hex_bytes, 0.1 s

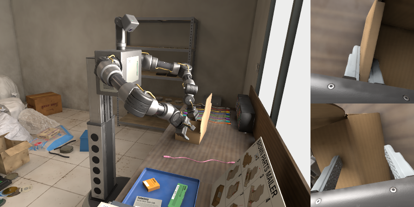R 222 531 1176, 50 65 57, -28 74 -61, 73. L 328 589 1402, 38 91 -16, -40 0 -91, 9. Base. Camera 611, 1 29 96, 100 -3 0

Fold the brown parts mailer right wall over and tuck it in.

80080080080080080054B800800800800800800EFB800800800
